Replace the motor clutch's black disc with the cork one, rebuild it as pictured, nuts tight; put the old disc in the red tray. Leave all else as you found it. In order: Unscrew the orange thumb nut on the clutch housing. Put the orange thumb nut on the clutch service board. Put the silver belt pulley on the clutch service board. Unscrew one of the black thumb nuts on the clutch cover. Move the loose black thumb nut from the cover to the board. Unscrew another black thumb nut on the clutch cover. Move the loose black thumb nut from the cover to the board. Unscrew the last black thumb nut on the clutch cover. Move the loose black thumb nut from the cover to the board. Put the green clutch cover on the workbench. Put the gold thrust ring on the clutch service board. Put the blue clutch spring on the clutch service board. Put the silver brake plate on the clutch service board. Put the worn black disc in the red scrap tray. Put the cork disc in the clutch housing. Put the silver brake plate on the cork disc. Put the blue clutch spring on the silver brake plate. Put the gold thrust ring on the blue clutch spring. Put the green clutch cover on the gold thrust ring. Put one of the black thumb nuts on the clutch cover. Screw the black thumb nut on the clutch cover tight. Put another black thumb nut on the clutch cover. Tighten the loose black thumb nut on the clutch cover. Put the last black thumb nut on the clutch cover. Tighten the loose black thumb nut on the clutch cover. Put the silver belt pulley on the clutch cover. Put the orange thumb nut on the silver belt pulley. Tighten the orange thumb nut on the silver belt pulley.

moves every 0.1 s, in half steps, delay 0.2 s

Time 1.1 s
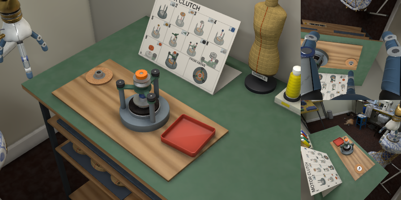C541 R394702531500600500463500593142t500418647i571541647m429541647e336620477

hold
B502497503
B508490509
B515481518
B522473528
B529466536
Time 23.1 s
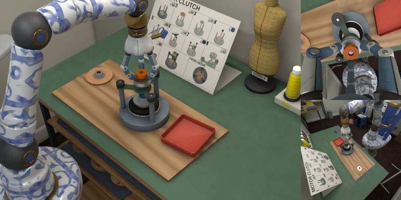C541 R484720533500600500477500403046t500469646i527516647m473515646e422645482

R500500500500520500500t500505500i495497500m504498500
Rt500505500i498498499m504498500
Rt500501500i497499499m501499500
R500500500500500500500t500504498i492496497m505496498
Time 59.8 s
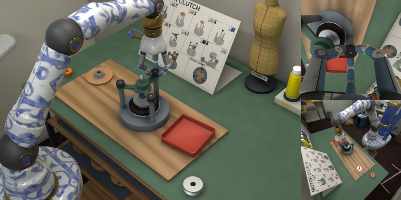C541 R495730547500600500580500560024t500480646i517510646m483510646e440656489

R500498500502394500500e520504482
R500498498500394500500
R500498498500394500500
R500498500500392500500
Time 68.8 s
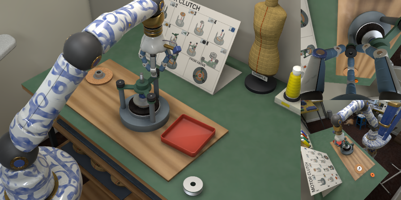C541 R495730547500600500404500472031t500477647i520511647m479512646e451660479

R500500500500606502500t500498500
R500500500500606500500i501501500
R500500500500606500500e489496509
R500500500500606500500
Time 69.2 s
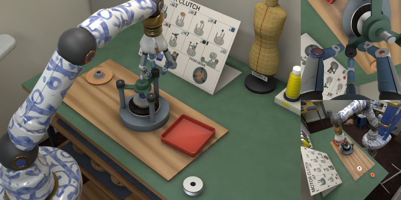C541 R495730547500600500419500558038t500473647i523513647m477513647e447658482

R500500500500608502500
R500498500500606502500
R502500500498606500500
R500500500498606500500
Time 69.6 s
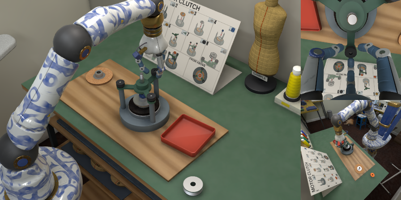C541 R495730547500600500477500597038t500473647i523514647m477513647e444657484

R498500500500606500500
R500500500500606500500
R500500500500606500500
R500500500500606500500
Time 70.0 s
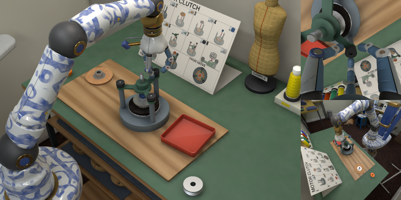C541 R495730547500600500556500583038t500473647i524514647m477513647e441656488

R500498498500608500500
R500500500500608500500
R500500500500606500500
R500500500500606500500
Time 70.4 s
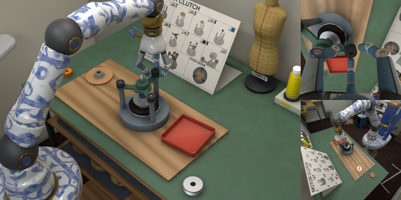C541 R495730547500600500599500516038t500473647i523514647m477513647e438656490

R500500500500606500500
R500500500500606500500
R500500500500606500500
R500500498500606500500
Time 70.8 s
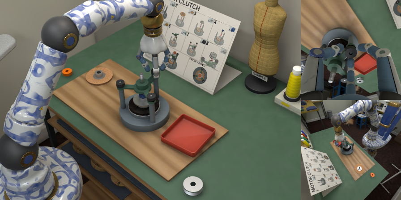C541 R495730547500600500579500439038t500473647i523514647m477513647e435656493

R500500500500606500500e493500507
R500500500500608500500
R500500500500606500500t500503500i497498500m502499500
R498498500500606500500t500505500i495497500m504497500
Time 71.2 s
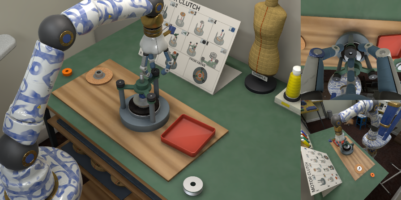C541 R495730547500600500509500400038t500473647i523514647m477513647e433656495

R500498500500600500500t500505500
R500500500500562500500t500505500i495497500m504497500
Rt500505500i495497500m504498500
R500500500500502500500t500505500i495497500m505498500
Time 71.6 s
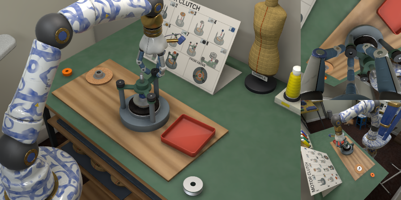C541 R495730547500600500445500417028t500478647i519511647m481511647e431656498

Rt500503499i496498498m503498499
Rt500506497i491495495m508495496
Rt500509495i487493492m512493493
R500500500500492500500t500511494i485492492m514492492
R500498500500454500500t500511495i485491492m514492492
R500498500500412500500t500511495m515492492
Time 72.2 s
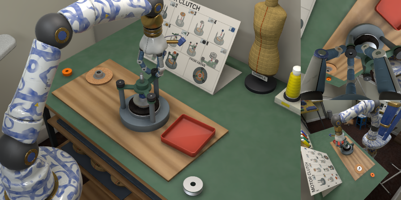C541 R495730547500600500445500417024t500480646i517510647m482510646e431656498

R500498500500396500500
R500498500500392500500
R500498502500392500500
R500498502500392500500
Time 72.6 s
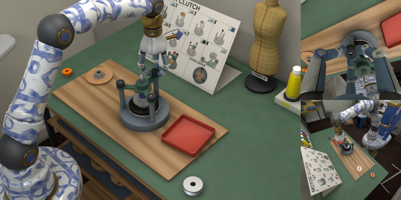C541 R495730547500600500517500401023t500481646i517510646m482510646e434656495

R500498502502392500500
R500498502502392500500
R498498500500390500500
R498498502500392500500
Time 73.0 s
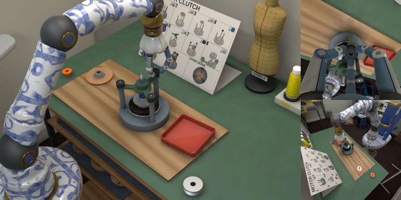C541 R495730548500600500578500437023t500481646i516510646m482510646e436656493

R498498502500392500500
R498498500500390500500
R498496500502390500500
R498496500502400500500
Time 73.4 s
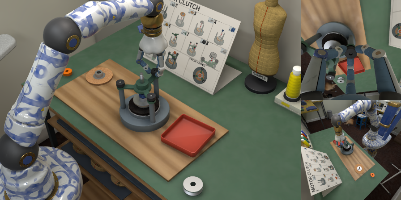C541 R495730548500600500597500526023t500481646i516510646m482510646e438656490

R498494500500438500500
R498492502
hold
hold
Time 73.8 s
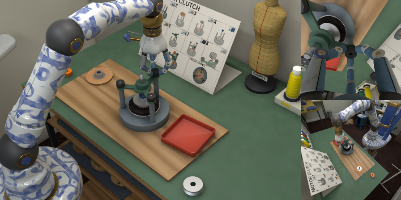C541 R495730548500600500573500568024t500480646i516510646m482510646e440656488

R498494500500454500500i487490492m516493492
R498494500500408500500
R498494500502394500500e518502482
R498494500502392500500
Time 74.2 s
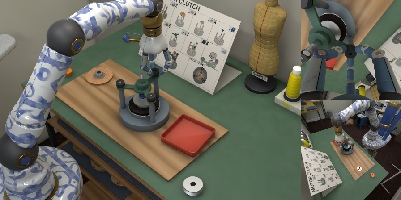C541 R495730547500600500546501589024t500480646i516510646m482510646e441656487

R498494500500392500500
R500500500500392500500
R498502498500392500500
R498502498500392500500
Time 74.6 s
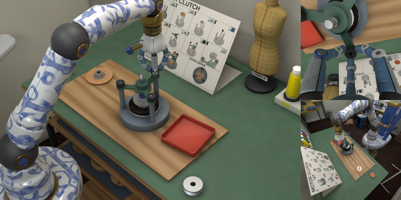C541 R494729548500600500475500597023t500480646i517509646m483510646e445657484

R500502500500392500500i486492493m514492493
R500500498500392500500
R500500498500392500500
R500502500502392500500
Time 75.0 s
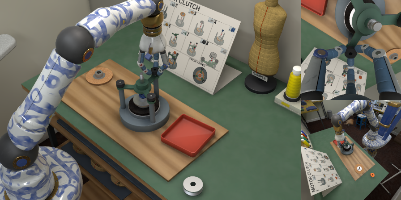C541 R495729547500600500412500547023t500480646i517509646m483510646e448658482

R500500500502392500500
R500498500500398498500
R500496500500438500500
R500494500500480500500
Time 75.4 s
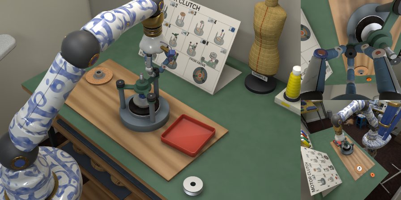C541 R495729547500600500406500467023t500480646i517509646m483510646e451660479

R500496500
R500498500500500500500
hold
hold
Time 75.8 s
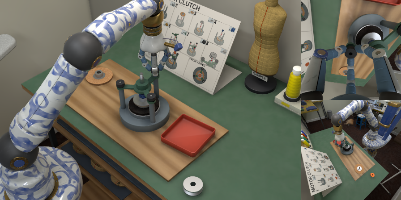C541 R495729547500600500413500450023t500480646i517509646m483510646e452660479

R498482500500506500500
R495466506500516500500
R481466528500538500500
R469474553500562500500t500512495i485493492m513491493
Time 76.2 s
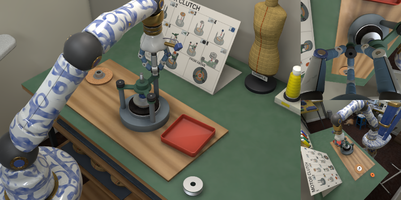C541 R495726547500600500412500453023t500480646i517509646m483510646e451660479

R462484565500578500500
R458496566500588500500
R457504570500596500500
R459512568500600502500
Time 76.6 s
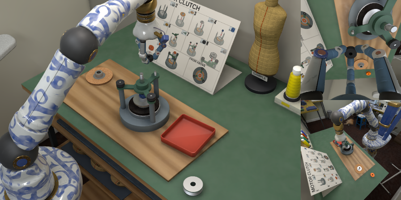C541 R488721559500600500400500501023t500480646i516510646m482509646e447661490

R462530563500604502500
R467546553500606500500e488524543
R472560544500606500500e491520531
R481570532500604500500
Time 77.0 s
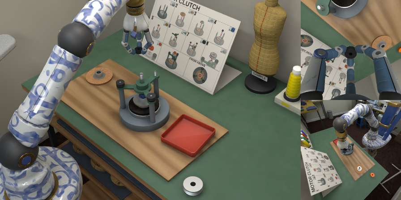C541 R478728575500600500437500578023t500480646i516510646m482509646e443667502

R486576521500600500500i487491493m514493493
R491578515502596500500
R495578508502586500500
R498576504500576500500
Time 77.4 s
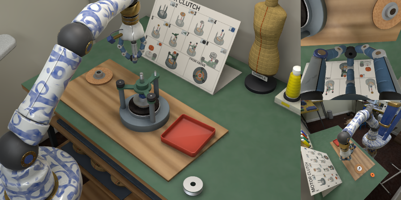C541 R475742580500600499500501600023t500480646i517509646m482509646e441670508

R498568502500554500500
R498556500500532500500
R500538500500514500500
R500522500
